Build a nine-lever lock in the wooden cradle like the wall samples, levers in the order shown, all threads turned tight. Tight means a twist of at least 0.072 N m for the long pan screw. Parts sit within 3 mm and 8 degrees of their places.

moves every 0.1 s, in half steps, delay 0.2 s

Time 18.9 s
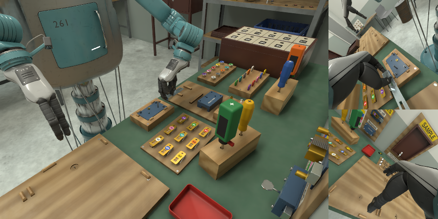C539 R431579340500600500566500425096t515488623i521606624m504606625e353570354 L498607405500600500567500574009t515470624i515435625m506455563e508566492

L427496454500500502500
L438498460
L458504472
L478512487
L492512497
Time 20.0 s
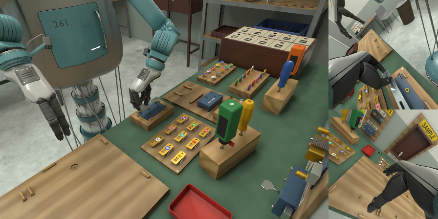C539 R431579340500600500566500425096t515488623i521606624m504606625e353570354 L477608392499600500567500574009t515470624i515435625m506455563e501572478

L502516500
hold
L500502500
hold
hold
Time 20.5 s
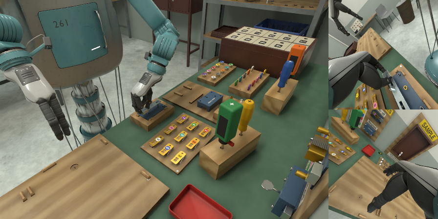C539 R431579340500600500566500425096t515488623i521606624m504606625e353570354 L478612392499600501566499575009t515470624i515435625m506455563e501573478

L500512500
L500524500t503469487
L498528502
L500522500
L498514498
L497506494
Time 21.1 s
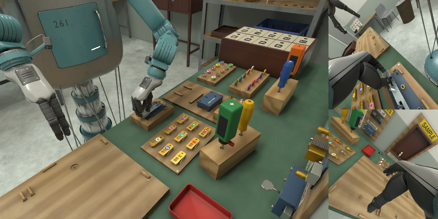C539 R431579340500600500566500425096t515488623i521606624m504606625e353570354 L478616392499600501566499575009t515470624i515436625m506455563e500574478

L497502496
Lt502476491i505525490
Lt500492498i501509498
Lt500501500i499500500
Lt499501500i496499500
